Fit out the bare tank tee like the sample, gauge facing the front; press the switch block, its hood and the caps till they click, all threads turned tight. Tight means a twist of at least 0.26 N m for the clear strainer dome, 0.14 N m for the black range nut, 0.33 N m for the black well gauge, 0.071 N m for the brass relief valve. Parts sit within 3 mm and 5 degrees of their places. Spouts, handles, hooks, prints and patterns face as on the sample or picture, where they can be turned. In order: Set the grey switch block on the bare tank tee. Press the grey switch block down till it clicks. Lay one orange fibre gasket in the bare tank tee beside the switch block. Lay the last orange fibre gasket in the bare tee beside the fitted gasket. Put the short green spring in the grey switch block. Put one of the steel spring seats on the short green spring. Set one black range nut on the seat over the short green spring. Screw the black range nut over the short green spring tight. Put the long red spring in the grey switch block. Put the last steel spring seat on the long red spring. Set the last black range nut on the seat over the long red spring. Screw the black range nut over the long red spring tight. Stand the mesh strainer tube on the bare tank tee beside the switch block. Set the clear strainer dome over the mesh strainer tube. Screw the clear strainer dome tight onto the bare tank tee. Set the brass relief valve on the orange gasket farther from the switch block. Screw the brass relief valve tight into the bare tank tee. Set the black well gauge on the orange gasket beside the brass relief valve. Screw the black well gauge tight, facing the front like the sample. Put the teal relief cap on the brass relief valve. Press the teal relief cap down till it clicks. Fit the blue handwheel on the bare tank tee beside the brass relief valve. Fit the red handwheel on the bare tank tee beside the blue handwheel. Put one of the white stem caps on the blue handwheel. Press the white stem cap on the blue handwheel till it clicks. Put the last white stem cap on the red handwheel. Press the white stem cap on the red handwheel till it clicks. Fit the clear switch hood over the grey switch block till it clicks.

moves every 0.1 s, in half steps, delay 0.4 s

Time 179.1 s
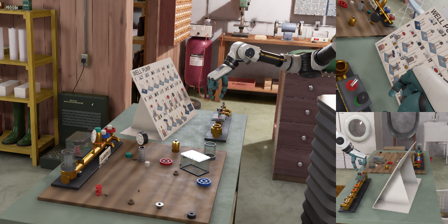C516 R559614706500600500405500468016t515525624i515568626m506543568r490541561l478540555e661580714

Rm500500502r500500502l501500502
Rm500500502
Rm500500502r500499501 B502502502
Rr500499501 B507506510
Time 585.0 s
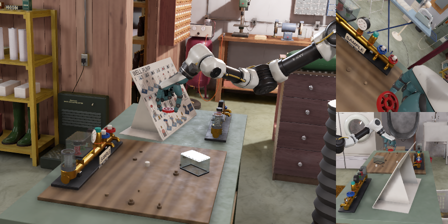C516 R507608630500600500401500515024t515520624i516572626m507545562r490543556l478541551e601587664

B493489422
B492489423
B493488424
B493489429
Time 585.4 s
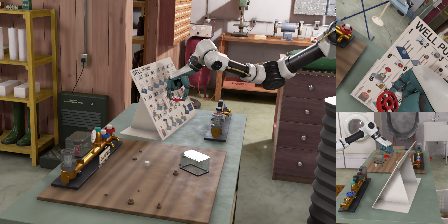C516 R516608667500600500405500532024t515520624i516572626m507545562r490543556l478541551e617587686

B494490433
B494492440
B495493449
B496494457
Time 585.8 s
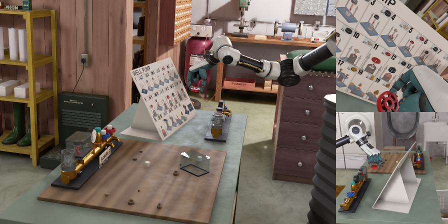C516 R538608712499600500416500554024t515520624i516572626m507545562r490543556l478541551e639587706

Rt503518496 B498495467
B498497479
B499498490
hold
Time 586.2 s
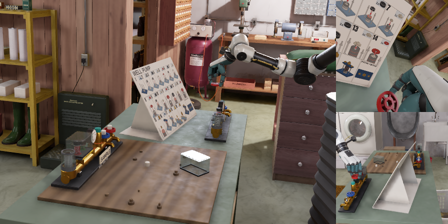C516 R566608747499600500429500571024t515520624i516572626m507545562r490543556l478541551e660587718

hold
hold
hold
hold
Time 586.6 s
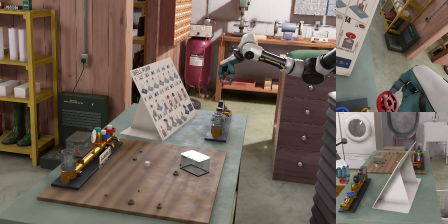C516 R577608757499600500434500576024t516520624i516572626m507545562r490543556l478541551e669587722

R503522499
R501546498
R501572496
R499578497
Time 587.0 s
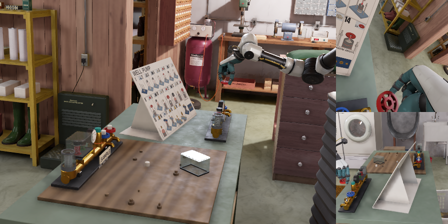C516 R576608757499600500434500575024t517520624i516572626m507545562r490543556l478541551e669587722

R501574498501500498500
R499556497
R501532496
hold
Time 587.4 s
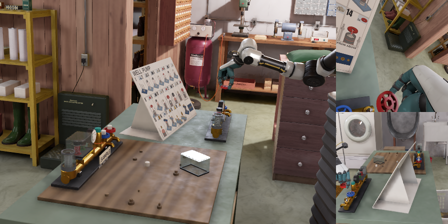C516 R576614757499600500434500575024t517520624i516572626m507545562r490543556l478541551e669590719

R501502498t500518496
hold
hold
R501502498
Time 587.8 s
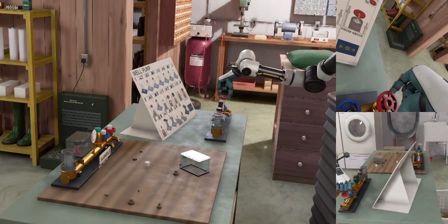C516 R576627757500600500434500575024t517520624i516572626m507545562r490543556l478541551e669595715

R499506497
R499508497
R501510498
R501510498
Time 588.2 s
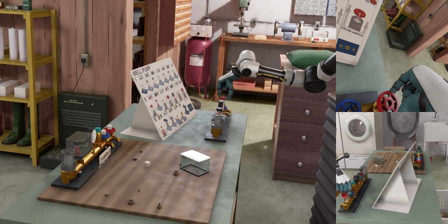C516 R576628757500600500434500575023t516520624i516572626m507545562r490543556l478541551e669595715

R501512498
R501512498
R501512498
R501512498
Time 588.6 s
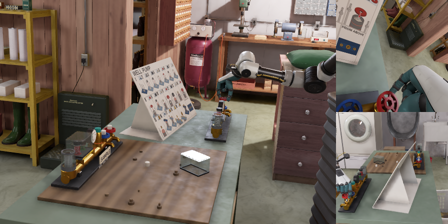C516 R576629757500600500434500575023t515520624i516572626m507545562r490543556l478541551e669595714

R501512498
R501512496
R501512496
R501512498
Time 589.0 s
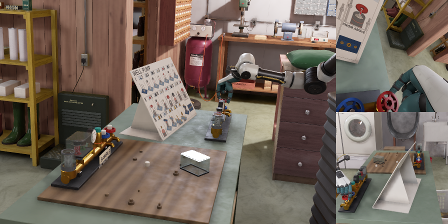C516 R576631757500600500434500575023t515520624i516572626m507545562r490543556l478541551e669596713

R501512498
R501510498
hold
hold
